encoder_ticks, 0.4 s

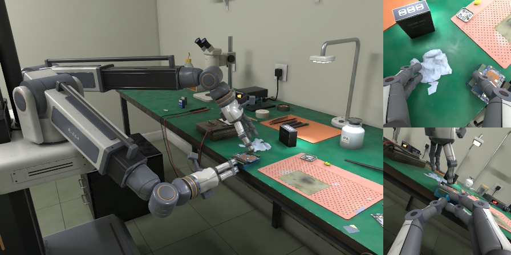R joints 63 62 44 97 -77 -61, 472 -483 8, 98 21 0, 18 -83 53, 0, tips 0 -8 145, 12 11 147, -12 3 144. L joints -48 91 257 -5 -60 97, 604 -414 37, 41 -34 -85, -67 -74 -3, 98, tips 0 58 146, 12 -56 147, -12 -56 147. Torso joints 468. Camera 17 -1100 409, 44 83 -34, 88 -48 -4
2768,2749,44,3154,1169,1350,0,0,-8,145,12,11,147,-12,3,144,1504,3089,257,1990,1366,3150,98,0,58,146,12,-56,147,-12,-56,147,468

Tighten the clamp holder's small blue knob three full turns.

2765,2746,38,3154,1176,1961,0,0,0,142,12,1,143,-12,3,144,1500,3085,259,1977,1364,3152,96,0,57,146,12,-57,147,-12,-57,147,467
